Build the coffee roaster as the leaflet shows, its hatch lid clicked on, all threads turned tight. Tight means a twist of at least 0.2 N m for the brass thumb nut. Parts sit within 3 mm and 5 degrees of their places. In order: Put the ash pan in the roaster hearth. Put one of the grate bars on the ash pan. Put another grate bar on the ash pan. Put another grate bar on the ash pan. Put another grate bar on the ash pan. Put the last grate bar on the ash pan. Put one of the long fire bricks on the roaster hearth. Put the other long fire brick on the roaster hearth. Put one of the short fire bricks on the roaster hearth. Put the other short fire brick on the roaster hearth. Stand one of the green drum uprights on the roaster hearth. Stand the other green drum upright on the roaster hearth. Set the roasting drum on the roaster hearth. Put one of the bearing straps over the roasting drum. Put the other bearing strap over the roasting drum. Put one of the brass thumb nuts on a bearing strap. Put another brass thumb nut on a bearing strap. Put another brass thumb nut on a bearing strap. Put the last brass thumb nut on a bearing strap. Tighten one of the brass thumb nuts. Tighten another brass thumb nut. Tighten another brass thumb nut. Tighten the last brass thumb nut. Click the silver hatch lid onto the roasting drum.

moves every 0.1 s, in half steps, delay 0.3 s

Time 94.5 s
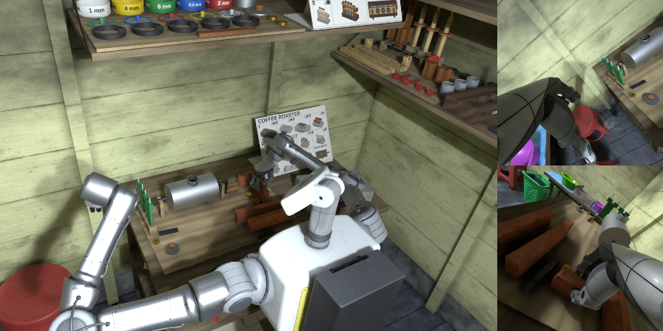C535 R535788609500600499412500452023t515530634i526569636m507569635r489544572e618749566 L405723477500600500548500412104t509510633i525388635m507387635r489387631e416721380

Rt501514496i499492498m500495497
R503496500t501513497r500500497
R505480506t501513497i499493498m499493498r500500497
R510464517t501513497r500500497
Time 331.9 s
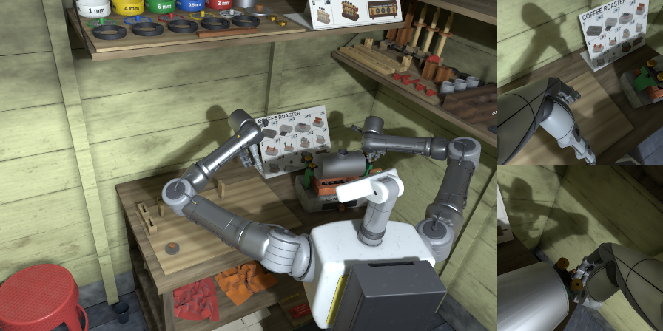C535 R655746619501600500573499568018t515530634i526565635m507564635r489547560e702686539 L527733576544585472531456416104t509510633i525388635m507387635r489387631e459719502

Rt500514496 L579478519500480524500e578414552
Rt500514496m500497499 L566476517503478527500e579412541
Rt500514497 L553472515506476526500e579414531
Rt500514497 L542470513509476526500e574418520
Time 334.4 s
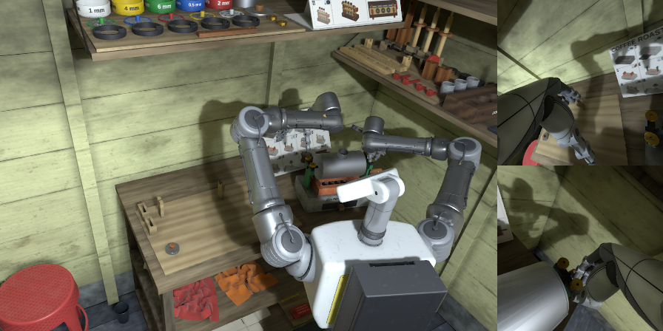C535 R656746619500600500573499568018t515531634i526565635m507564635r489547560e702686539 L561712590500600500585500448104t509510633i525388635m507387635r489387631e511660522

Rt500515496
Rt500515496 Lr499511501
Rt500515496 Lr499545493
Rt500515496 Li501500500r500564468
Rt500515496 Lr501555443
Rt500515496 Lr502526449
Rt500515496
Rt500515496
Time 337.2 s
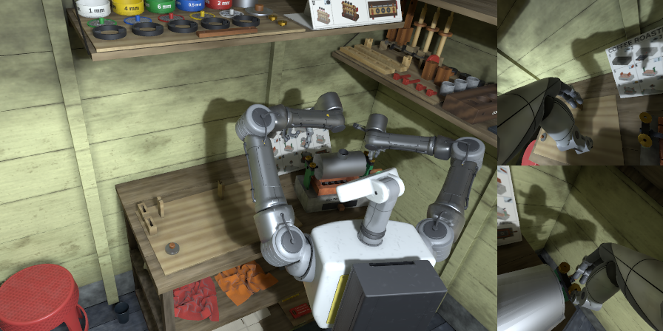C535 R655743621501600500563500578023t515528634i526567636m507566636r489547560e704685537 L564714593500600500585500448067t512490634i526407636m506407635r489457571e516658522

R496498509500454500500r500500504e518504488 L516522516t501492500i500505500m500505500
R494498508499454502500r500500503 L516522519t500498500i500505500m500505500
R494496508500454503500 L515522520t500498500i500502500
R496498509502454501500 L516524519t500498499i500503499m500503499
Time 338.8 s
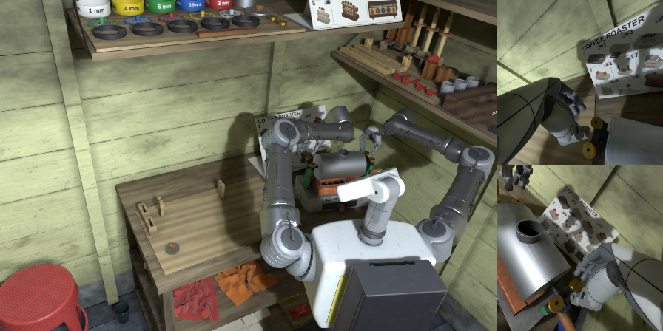C535 R652742631500600500432500573032t515527634i526574636m507575635r489544571e710692535 L582739614500600499585500448031t515473634i526425635m507425635r489457571e541680537

hold
hold
hold
hold
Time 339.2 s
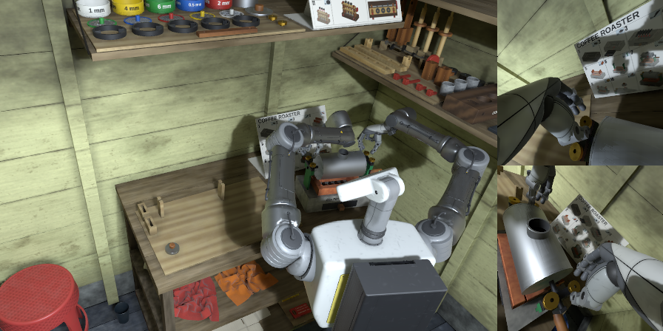C535 R652742631500600500425500566032t515527634i526574636m507575635r489544571e709693536 L583742616500600500585500448032t515473634i526425635m507425635r489457571e542681537

R496498499 L497498498
hold
hold
hold
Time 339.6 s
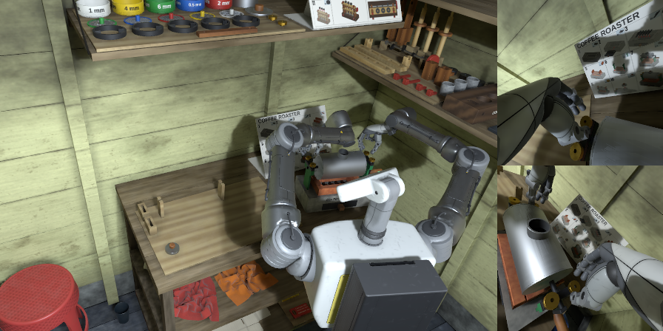C535 R652742632500600500425500566032t515527634i526574636m507575635r489544571e709693536 L583742616500600500585500448032t515473634i526425635m507425635r489457571e542681537

R500504497i499499500 L497504493
R501508498i499500500 L499510492m500501500
R500510497 L497512493
R497510498 L498512496
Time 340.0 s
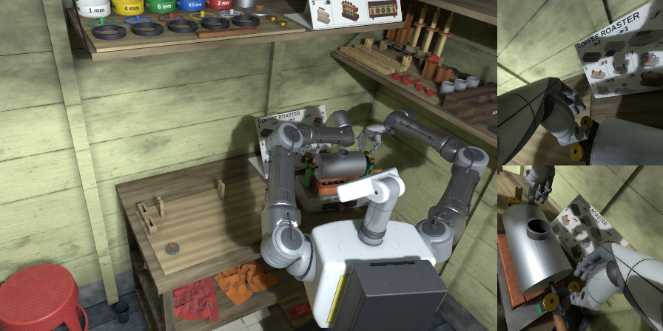C535 R652743632500600500425500566032t515527634i526574636m507575635r489544571e709694537 L583743615500600500585500448032t515473634i526425635m507425635r489457571e542681537

R498510496 L498510496
R500506497 L498506496
hold
hold
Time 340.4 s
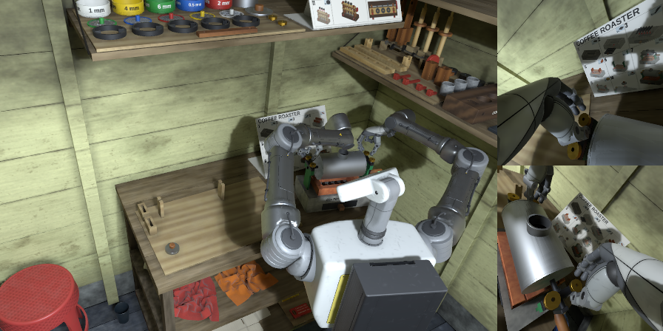C535 R652745632500600500425500566032t515527634i525574636m507575635r489544571e709695537 L583746615500600500585500448031t515473634i526425635m507426635r489457571e541682537

hold
hold
hold
R496496495
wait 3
Rt500503500i500496499m500497500 L498498496t500498500i500503500m500503500
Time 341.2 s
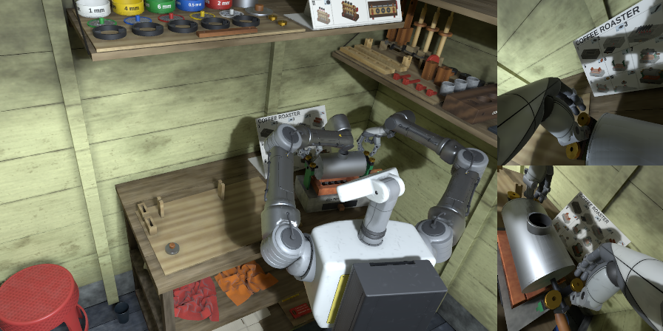C535 R652746632500600500425500566032t515527634i525574636m507575635r489544571e709695537 L583746615500600500585500448031t515473634i526425635m507426635r489457571e541682537

Rt501505500i500494499m500496500 Lt501496500i500505500m500504500
Ri500495500m500496500 Li500505500m500505500
Rt501504500i500497500m500496500 Lt500497500i500505500m500505500
Rt500499500i500497500m500496500 Lt500497500i500505500m500505500
Ri500496500m500496500 Lt500502500i500505500m500505500
Ri500496500m500496500 Lt499500500i500501500m499500500
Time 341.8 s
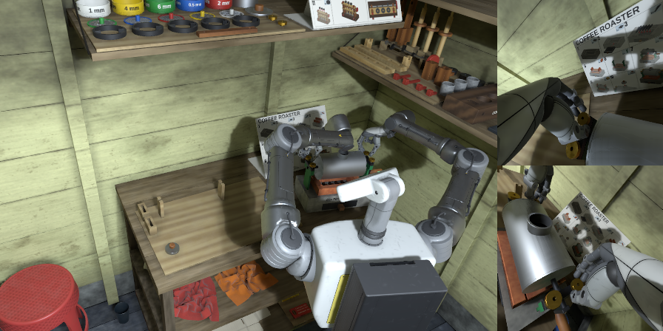C535 R652746632500600500425500566024t515530634i525569635m507571635r489544571e709695537 L583746615500600500585500448024t515470634i526430635m507430635r489457571e541682537

Rt500501500i500501500m500501500 Lt500494499i499503499m500501499r500500499
Rt501508498i500499499m500499499r500500499 Lt501487497i499504498m500503498r500500497
Rt501513497i499497498m500497498r500500497 Lt501484496i499507498m500506498
Rt501515496i499493498m499493498 Lt501486497r500500497
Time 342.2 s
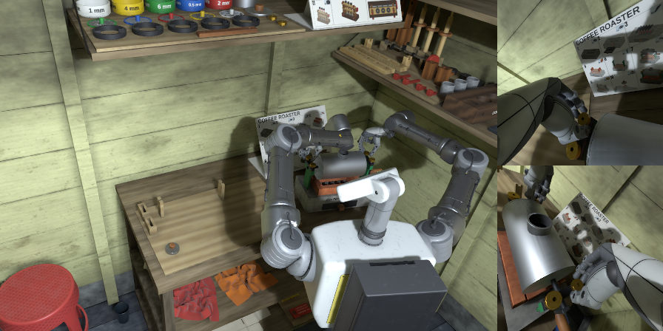C535 R652746632500600500425500566022t515528634i525567636m507567635r489544571e709695537 L583746615500600500585500448022t515471634i526433636m507433635r489457571e541682537

Rt501513497r500500497 Lt501487497i499508498m499507498r500500497
R497498498500520500500t501513497r500500497 L498498496500520500500t501487497r500500497
R498498496501558498500t501513497r500500497 L498498496500556500500t501487496r500499497
R496496495501584498500t501513496r500500497e504466488 L497498498500584500500t501487496r500499497e418488492
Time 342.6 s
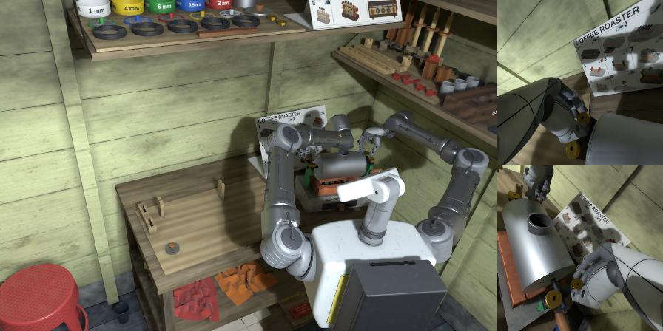C535 R652746632500600500425500566019t515532634i525567635m506566635r489544568e709695537 L583746615500600500585500448018t515468634i526433636m507434635r489457567e541682537

R495498497500594500500t501513497r500501497 L495498497500592500500t501487496r500499497
R495498497500598500500t500513497i499493498r500501497 L498498496501596498500t501487496r500499497
R498498496501600498500t500512497r500501497 L500498497500598497500t501487496i498509497e412516487
R497498498501600498500t500512497r500501497 L498498496500600497500t501487496r500499498
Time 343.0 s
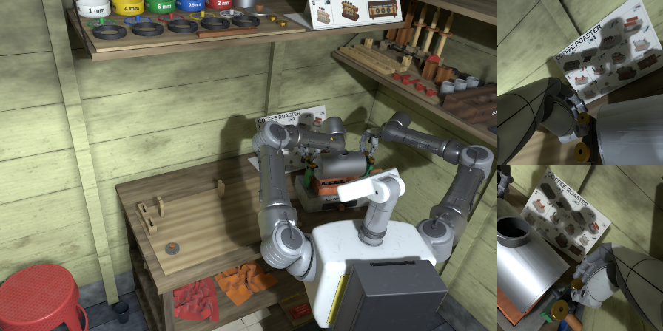C535 R652746632500600499470501595019t516532634i525567635m506566635r489544565e710689534 L583746615499600500547500412018t516468634i526433636m506435635r489456563e525680535

R497498498501602498500t500512497e426492543 L498498496500600497500t501488496r500499499
R498498496501590498500t500513497r500501499 L497498498500586497500t501487497r500498499
R498498496502552497500t500513497r500501499 L497498498501550498500t501487497m501505498
R500496497t500513497 Lt501487497
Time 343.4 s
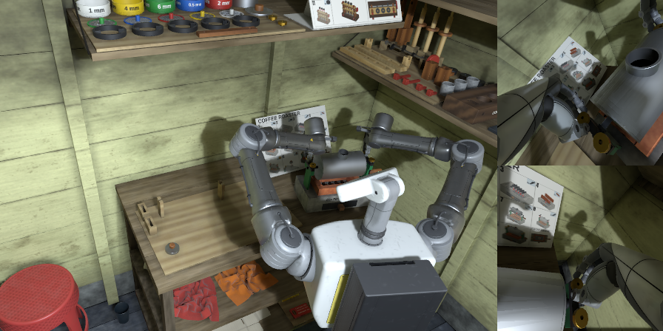C535 R652746632499600499535501594019t515532634i526567635m506566635r489545561e704687538 L583746615499600500484499401018t516468634i526433636m506435635r489455561e511682533

R501496496498502499500t500513496 Lt500487497
Rt500513496 Lt500488497i498508498
Rt500513496 Lt500491497i498506498m500503498
Rt500508498i499495499m500497499 Lt500494498i499504499m500502499
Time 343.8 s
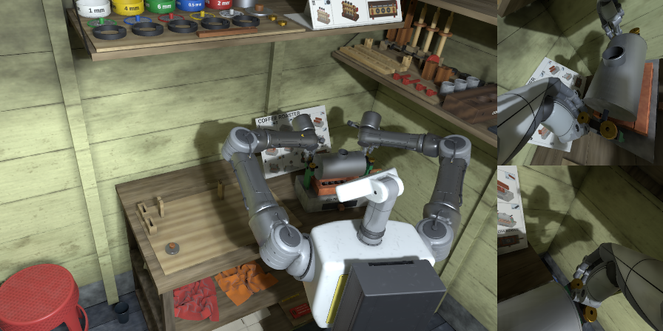C535 R652746632500600500563500578019t515532634i526567635m506566635r489546560e695686543 L583746615499600500454500411018t516468634i526433636m507435635r489453560e505685532

R500498497500496500500t500502500i500499500m500499500 L500498497500496500500t500499500i500501500m500501500
R501498498500480500500t500499500i500501500m500501500 L500498497500480500500t500500501i501500500m500500501
R500500497500442500500 L501498496500442500500t500501500m500499500e533482506
R500500497500408500500i500501500m500501500 L501500496500408500500i500499500
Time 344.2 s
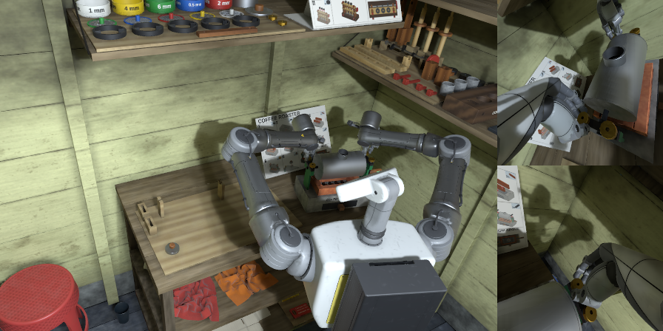C535 R652746632500600500562500578019t515532634i526567635m506566635r489546560e695686543 L583746615500600500455500411019t515468634i526432636m507434635r489453560e505685532

R502498497500394500500t500499500i500501500m500501500e558510465 L502498497500392500500t500501499m500500499
R500498497500392503500t499497500i500504500m500504500 L501498498502392501500t499504500i499496500m500498499
R498496499500398503500t499496500 L498498496502400501500m500498499e604494519
R498496499502406501500t500498500 L497498498500406503500t500502500m500498499
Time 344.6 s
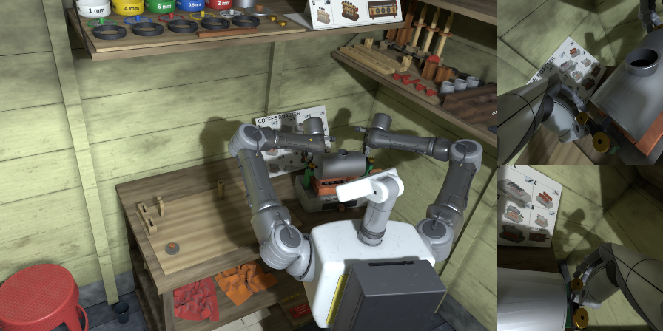C535 R652746632501600499507501600023t515530634i526569636m506568635r489546560e707688536 L583746615501600499513499401023t515470634i527431636m507431636r489453560e515681534

R497494498502410501500m500502500r500499503e495536514 L497496498499408502500i500498500m500497500r500501503
R497496498500410503500t500501500r500498506e480568535 L498498496499408502500t500499500r500501505
R497498498499426502500t500501500r500498508 L501498496500426503500r500501506
R498502496499460502500m501500500r500498507 L501498496500462503500r500501506
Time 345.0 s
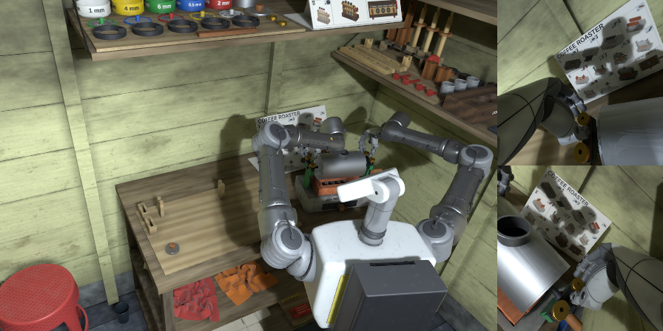C535 R652746632502600500446501584029t515527634i526572635m506572635r489546560e710690534 L583746615501600500570500428028t515473634i526428636m507429635r489453560e530680536

R496496495r500499505 Li499501499r500502505
Lr500502504
Rr500500502
Lr500501502
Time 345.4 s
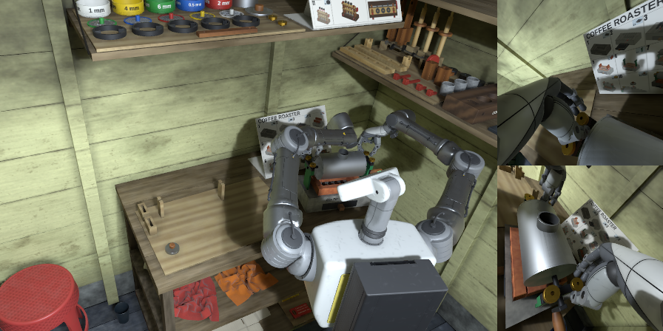C535 R652746632500600500416500554029t515528634i526572635m507573635r489544569e708699539 L583746615500600500593500463029t515472634i526427636m507427635r489455568e547684538

hold
R500500500 L500500500
R500500500
hold
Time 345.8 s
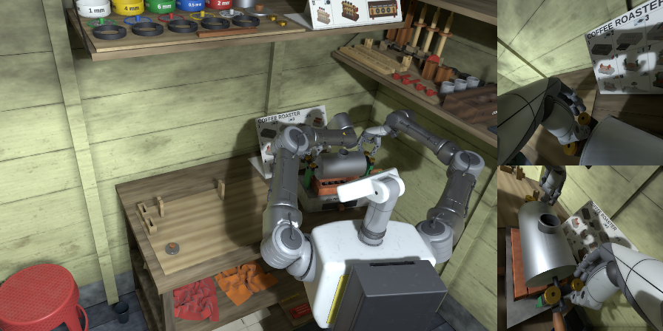C535 R652746632500600500416500554028t515528634i526572635m507573635r489543571e707699539 L583746615500600500593500463029t515472634i525428635m507427635r489457571e547684538

hold
Rt500502500i500499500m500499500 Lt500499500
Rt501505500i500495500m500495500 Lt501496500i500503500m500504500
Rt501505500m500495500 Lt501495500
Rt501505500i500495500m500495500 Li500503500m500504500
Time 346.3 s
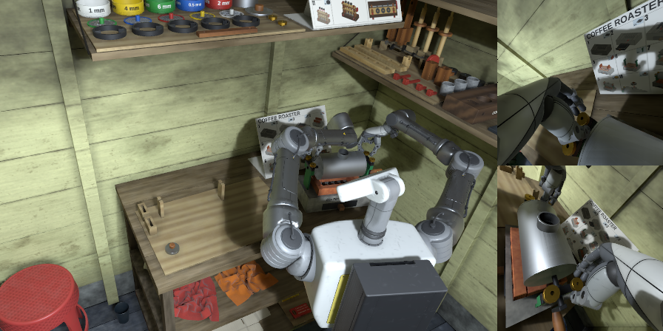C535 R652746632500600500416500554028t515528634i526572635m507573635r489543571e707699539 L583746615500600500593500463028t515472634i525428635m507427635r489457571e548685538

Rt500499500i500499500m500495500 Lt501496500i500504500m500504500
Rm500495500 Lt500501500m500500501
R498498496t500502499i499498499m500499499 Lt500499500i500499500m500501500
Rt501509498i499496499m500499499r500500499 Lt501492498i500501500m500502499r500499499
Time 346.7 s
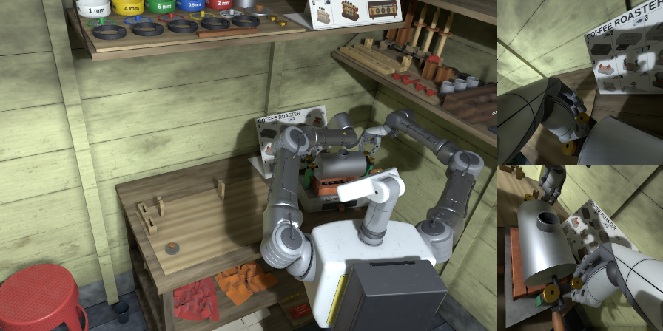C535 R652746632500600500416500554020t515531635i526569636m507567636r489543571e707699539 L583746615500600500593500463022t515469634i525431635m507431635r489457571e548685538

Rt502514497i499494498m499497498r500500497 Lt501486497i499503499m500505498r500500497
Rt501512497m499496498 Lt501491497i500503499m500503498
R498496496500504500500t501511497i499493498m500495498r500500497 L497498498500502500500t501492498i499504499m500504498r500500497
R498496496500532500500t501510497r500500497 L497498498500532500500t500492498r500500497
R498496496500570500500t501510497r500500497 L497498498500570500500t500491498r500500497e427476496
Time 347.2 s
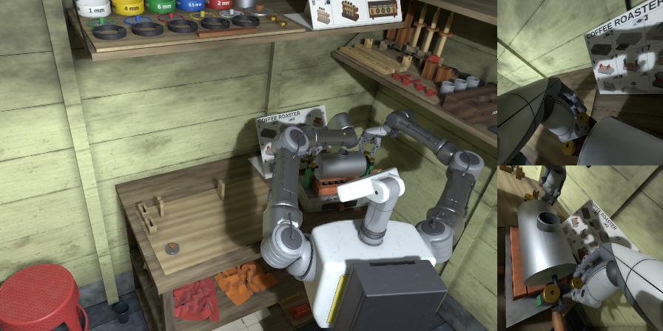C535 R652746632500600500416500555018t516533634i526568636m506566635r489543569e707699539 L583746615500600500593500463019t516467634i525431635m507431635r489457569e548685538

R496496495500590500500t501511497i499493498r500501497 L496498495501590498500t501490498r500500497
R493496495501594498500t501512497i499492498m499495498r500501497 L496498495500596497500t501489497m499505498r500499497
R494498498503596500500t501515496i499491497m499494497r500501497 L497498498498598499500t501487496i500505498m499506498r500499497e403502489
R496498499503602500500t501515496i498491498r500501497 L498498499500602497500t501487496r500499497
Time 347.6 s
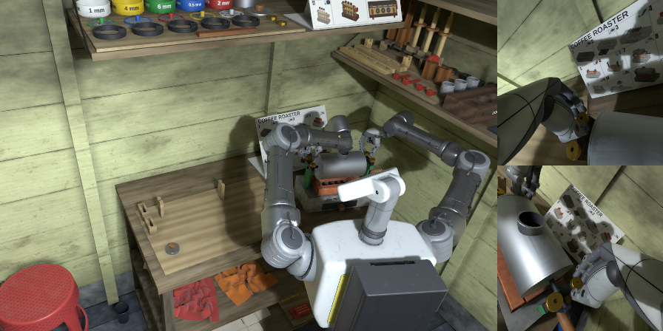C535 R653746632500600499447501585018t516533634i526568635m507566635r489544565e711695535 L583746615499600500569501428019t516467634i525432635m507431635r489457566e534680537

R497496498501604498500t501515496m500495498r500501497 L500498497500604497500t501487496i499507498m500507498r500499497e411516484
R496496499501604498500t501515496r500501498 L497498498501606498500t501487497
R496496499501586498500t501515496r500501499 L497496498502586497500t500487497r500499499
R497496498501544498500t501515496r500501499 L497496500502544497500t500487496r500498499
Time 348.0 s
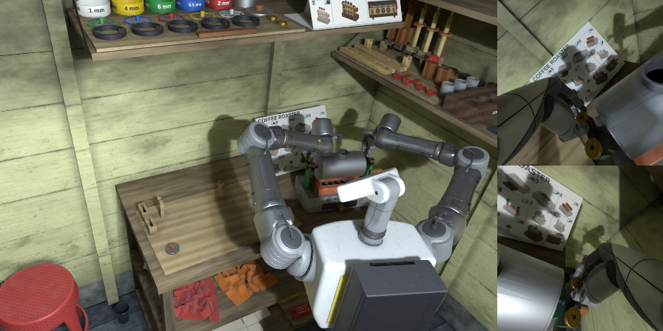C535 R652746632500600499519501598017t516533634i526567636m506565634r489545562e707692538 L583746615499600499501499400018t516466634i526432635m506432635r489455562e514681534

R500496497t501515496 Lt500486496
Rt501515496 Lt500486496
Rt501515496 Lt500486496
Rt500515496 Lt500486496
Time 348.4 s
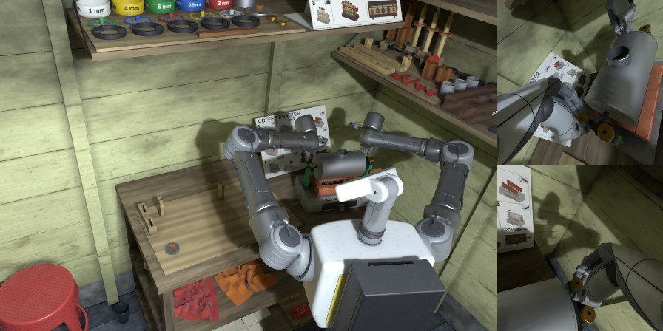C535 R652746632500600500555500584017t516533634i526568636m507565635r489546560e699692542 L583746615499600501462500407018t516467634i525433635m506432635r489454560e507684532

Rt500515496i499491497 Lt500486496
R495494497t500515496 L496496495t500486496
R495494497500502500500t500515496 L496496495t500486496
Rt500515495 Lt500486496
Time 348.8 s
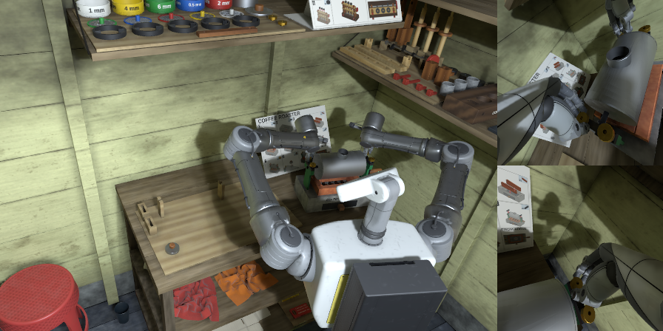C535 R652746632500600500555500584017t516533634i526568636m507565635r489546560e699692542 L583746615500600500463500407018t516467634i525432635m506432635r489453560e506684532

Rt500515495 Lt500486496
R497494498t500515495 Lt500486496
Rt500515496 Lt500486496
R497494498500498500500t500508498i499496499m500498499 L497496498500498500500t500493498i500503499m500503499
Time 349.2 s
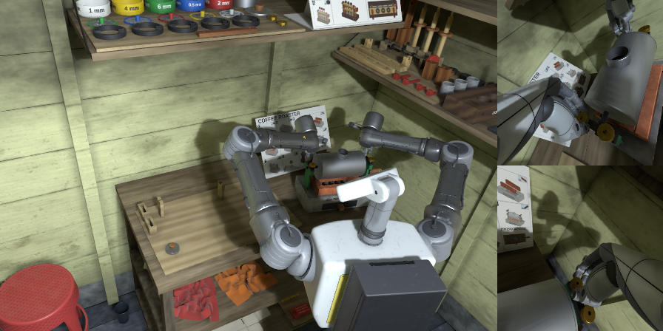C535 R652746632500600500556500583017t516533634i526567636m507565635r489546560e699692543 L583746615500600500463500407018t516467634i525432635m506432635r489453560e506684532

R495494497500494500500t500501500i500501500m500499500 L497496498500496500500t500499500i500501500m500501500
R496494495500470500500t500499500m500501500 L498496496500472500500t500501500i500499500m500499500
R498494496500432500500 L498498496500432500500e545484509
R500496497500406500500t500499500i500500499m500501500 L500498497500406500500t500500499i500498500m500499500
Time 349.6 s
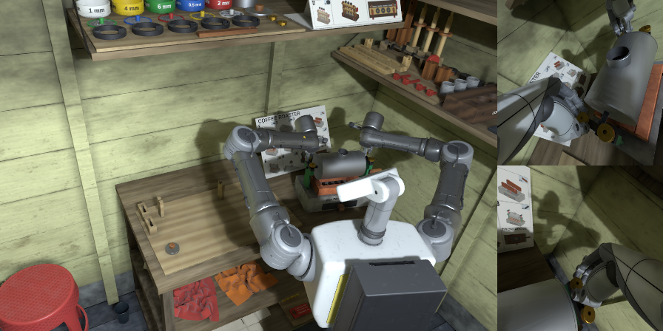C535 R652746632500600500555500584018t516532634i526568636m507565635r489546560e699692543 L583746615500600500464500407019t516467634i526432635m506432635r489453560e506684532

R501498496500400500500i500501500m500501500e544510472 L502498497500400500500t500501500m500498500e589484519
R500498497500400503500t500497499i500505500m500504499 L501500498500400500500t500503500i500497500m500496500
R498498499500400503500t499496499m500504499 L497500498500400503500
R500498500500402503500t500497499i500503500 L497498498500400503500i500499500r500501503
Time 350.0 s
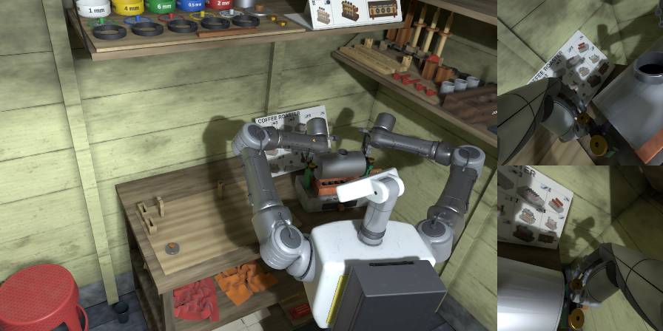C535 R652746632501600499495501600023t515530635i526569635m507568635r489546560e709693536 L583746615501600500525500403023t515469634i526430635m506430636r489453560e518679534

R498498499499402502500t500500501m500503500r500498505 L498498496499402502500i500499500r500501505e622528514
R495498497499416502500t500502501m500502501 L499500494499418502500r500501506
R495498494500454503500m500501501r500500507 L501500496499454502500r500502505
Rt500501500i499500500r500499506
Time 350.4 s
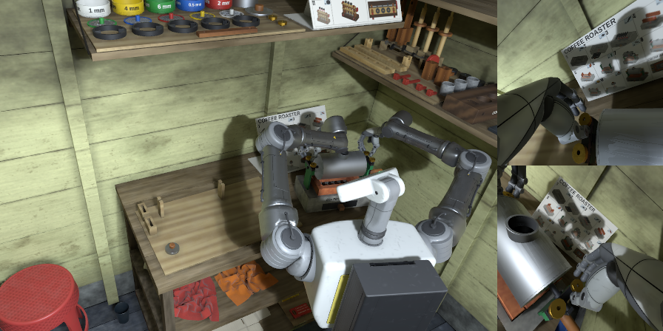C535 R652746632501600500429501570030t515527634i526573636m507572634r489546561e710697537 L583746615501600500584499446029t515473634i526428635m506427635r489454563e540682537

Lt500499500r500502503
Rr500499503 Lr500501503
L498498496
Rr500500501 Lm501500500r500500502
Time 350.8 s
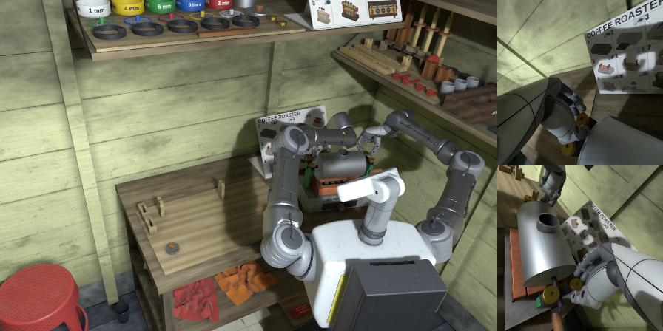C535 R651745632500600500416500555029t515528635i526573636m507573635r489544569e708699539 L583746615500600500593500464029t515472634i526427635m506427635r489456568e547684538

R501502498
R501502498r500500501 Lr500500501
hold
hold
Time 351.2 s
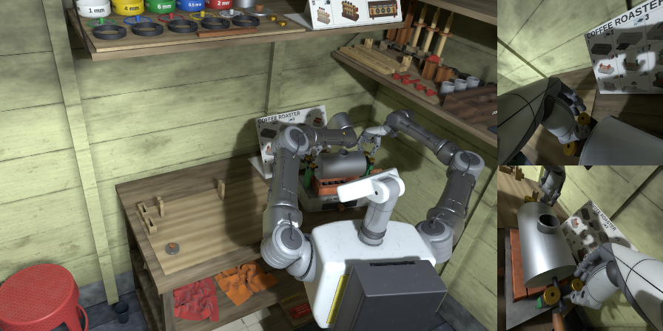C535 R652746632500600500416500555029t515528635i525573636m507573635r489544570e707699539 L583746615500600500593500463028t515471634i526427635m507427635r489457570e547684538

Rt500503500i500498500m500498500 Lt500498500i500501500m500502500
Rt501506500i500494500m500495500 Lt501495500i500504500m500505500
Rm500495500 Lt501495500m500505500
Rt501506500i500494500m500495500 Lt500499500i500505500m500505500
Rt500500499i500499500m500495500 Li500505500m500506500
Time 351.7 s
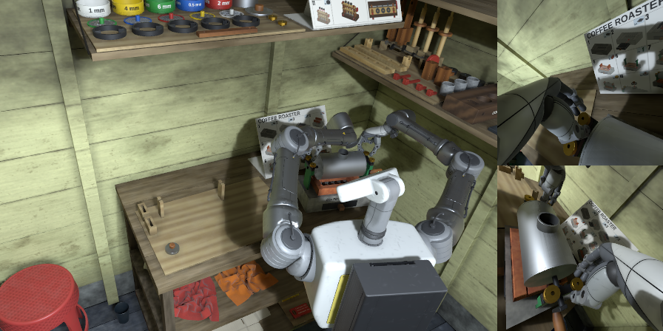C535 R652746632500600500416500555025t515530635i525571636m507571635r489544571e707700539 L583746615500600500593500463025t515470634i526428635m507429635r489457571e547684538

Rm500494499 Lt500496499i500501500m500502499
R498498496t501506498i500496499m500499499 Lt501488497i499502499m499503498r500500498
Rt502513497i499493498m500498498r500500498 Lt502483495i499504498m499504497r500500497
R499496494500506500500t502515497i499493498m500497498r500500497 L498498496502506501500t502483495i499505498m499505497r500500497
R500496497500540497500t501513497 L497498498502540501500t501485496i499507498m500506498r500500497
R500496497500576497500t501512497i499492498m500495498r500500497e520468478 L496496499500576500500t501486496r500500497
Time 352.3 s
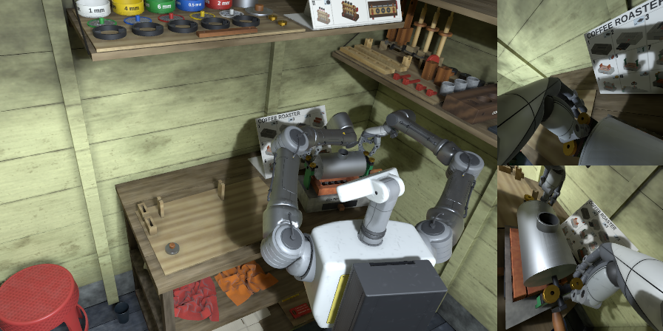C535 R652746632500600500416500555020t515531634i526568636m507566636r489544571e707700539 L583746615500600500593500463020t515469634i526432636m507433635r489457571e547684538

R496496495503592500500t501513497i499491498m499494498r500500497 L493496495500592497500t501486496r500500497
R493498495502594501500t501515496i499491497r500500497 L495498497500596497500t501486496r500499497e400490489
R495498497502598501500t502516496i498490497r500501497 L497498498501598498500t501486496r500499497
R497498498501602498500t502516496r500501497 L500498497501602498500t501486496r500499497
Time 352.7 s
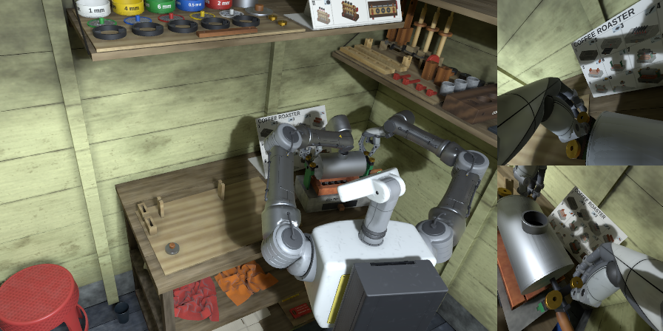C535 R653746632501600499436501577018t516533634i526568636m507567635r489544568e711696536 L583746615499600500579501438018t516467634i526432635m506433635r489456567e538681537

R496498499501604498500t502516495r500501497e442490538 L498496499498606499500t501486496r500499497e415520485
R496498499501604498500t502516495r500501497 L497498498498606499500t501486496
R497496498501578498500t502516495 L497496498502580497500t500486496r500499498
R497496498501536498500t501516495r500501498 L497496498502536497500t500486496r500498499
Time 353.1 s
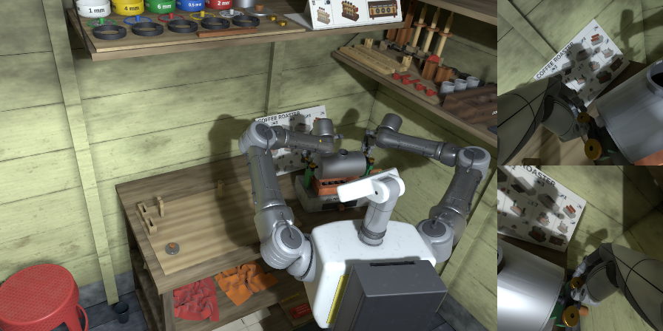C535 R652746632500600499504501600017t516533635i526568636m506566635r489545564e709692536 L583746615499600500517500401018t516467634i526432635m506433635r489455563e516680534

Rt501516495r500501499 Lt500486496
Rt501516495 Lt500486496r500499500
Rt501516495 Lt500487496
Rt501516495 Lt500487496
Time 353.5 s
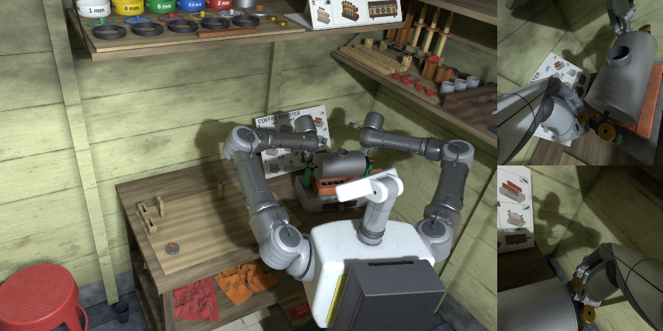C535 R652746632500600501556500583017t516533635i526568636m506566635r489546561e699691542 L582746615499600501462500408018t516467634i526432635m507433635r489454560e506684532

Rt501516495 Lt500487496
Rt501516495 L499496494t500487496
Rt501516496 Lt500487496
Rt501516496 Lt500487496
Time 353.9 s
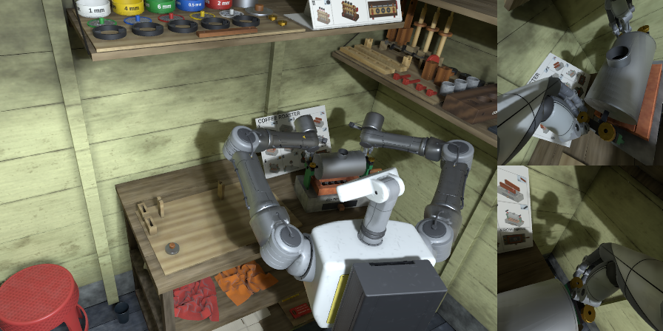C535 R652746632500600500556500583017t516533634i526568636m506566635r489547560e699691542 L583746615500600500462500408018t516467634i526432635m507433635r489453560e506684532

Rt501516496 Lt500487496
Rt501516495 Lt500487496
Rt501511497i499493498m500496499 Lt500491497i499505498m500504498
R500496497500496500500t500503499i500498499m500499499 L498498496500496500500t500497500i500501500m500501500
R500496497500484500500t500499500i500501500m500501500 L498498496500484500500t500501500i500499500m500499500e515494503
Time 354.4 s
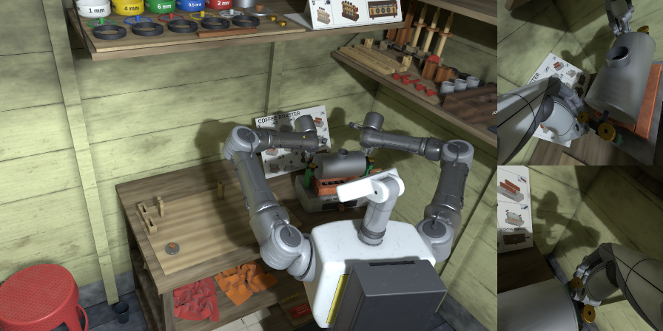C535 R652746632500600500556500583017t516533635i526568636m506566635r489547560e699691542 L583746615500600500462500408018t516467634i526432635m507433635r489453560e506684532

R500498497500448500500 L500498497498448499500
R500498497500414500500i500501500m500501500e549506471 L501498496500414500500t500501500i500499500
R502498497500400500500t500500499i500502500m500502500 L502498497502400501500t500501500m500499500
R502498497500398500500t500498500i500504500m500504500 L501498498502398501500t499503500i500497500m500497500e596490520
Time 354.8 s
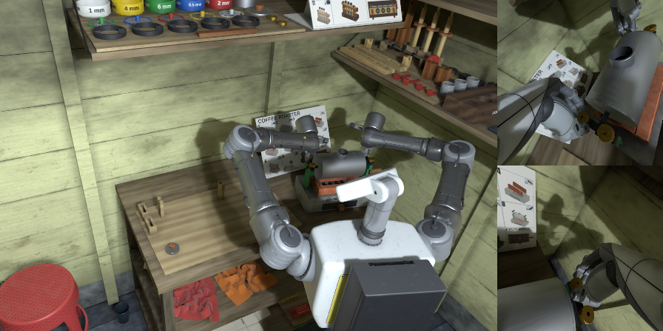C535 R652746632500600500540500592021t515531635i526569636m506567635r489547560e702691540 L583746615500600500479500402021t516468634i526430636m507431636r489453560e509682532

R498498499500400503500t499496500i500505500m500506500r500498504 L497500498499400502500
R498496499500404503500t500497500i500503500m500505500r500497507 L497500498499404502500i500498500m500498500
R497496498502406501500m501502500r500497507 L497498498499406502500m500498500r500502505e615520514
R497498498502408501500t500501500i500499500r500499506e470552535 L498498496500408503500i499500500
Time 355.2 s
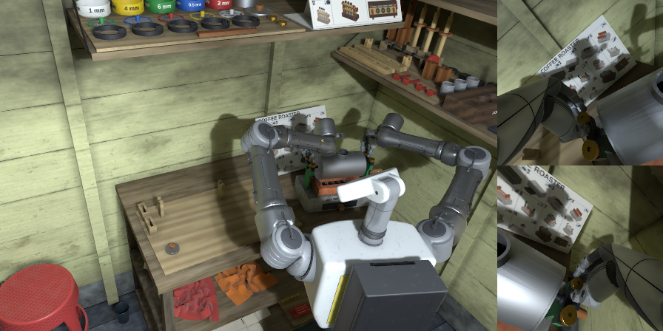C535 R652746632501600499475501597025t515530635i526572636m506570635r489547560e710692535 L583746615501600500543500410025t515470634i526428636m507429636r489453560e521679535

R495498497499434502500t500501500r500500504 L499498494500434503500r500501506
R496500495498470503500r500500503 L498500496499470502500r500501505
Lr500501504
L496496495r500501503
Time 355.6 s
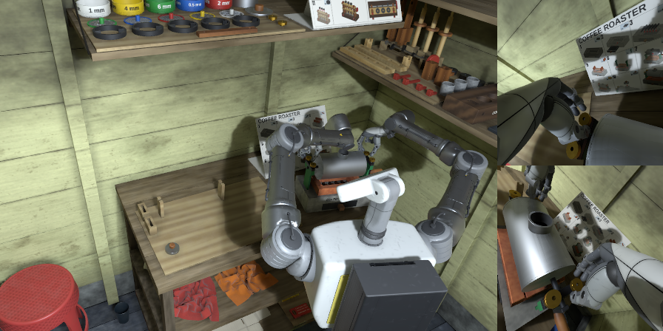C535 R652746632500600500418500557029t515528635i526573636m507573635r489543569e708700539 L583746615500600500592500460029t515472634i526427636m507427636r489455565e546683537

Lr500501502
hold
hold
hold
